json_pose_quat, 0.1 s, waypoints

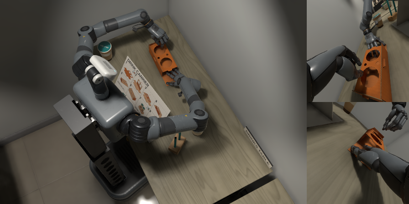R 531 12 -24, 0 11 -99, 12 99 11, 48, tips 72 87 86, 34 146 93, 6 157 97, -22 148 93. L 594 252 117, 5 -26 -96, -26 93 -27, 9, tips 17 -31 124, 25 -61 124, 6 -53 110, -13 -50 104. Base. Camera -148 -685 1792, 24 35 -90, 77 -64 -4
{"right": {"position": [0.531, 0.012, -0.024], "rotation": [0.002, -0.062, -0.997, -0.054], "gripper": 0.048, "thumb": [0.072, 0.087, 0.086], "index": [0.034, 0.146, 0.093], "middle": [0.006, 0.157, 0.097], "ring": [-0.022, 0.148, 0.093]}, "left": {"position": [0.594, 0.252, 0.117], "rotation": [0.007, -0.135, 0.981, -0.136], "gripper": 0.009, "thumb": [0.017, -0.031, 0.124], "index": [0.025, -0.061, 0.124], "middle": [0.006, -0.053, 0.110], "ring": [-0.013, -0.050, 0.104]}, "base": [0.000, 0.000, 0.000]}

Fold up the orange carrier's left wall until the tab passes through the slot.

{"right": {"position": [0.533, 0.011, -0.032], "rotation": [-0.003, -0.062, -0.997, -0.039], "gripper": 0.033, "thumb": [0.067, 0.089, 0.086], "middle": [0.006, 0.154, 0.100], "ring": [-0.022, 0.148, 0.092]}, "left": {"position": [0.589, 0.233, 0.106], "rotation": [-0.003, -0.041, 0.985, -0.168], "gripper": 0.011, "thumb": [0.017, -0.032, 0.123], "middle": [0.006, -0.055, 0.116], "ring": [-0.013, -0.052, 0.109]}}
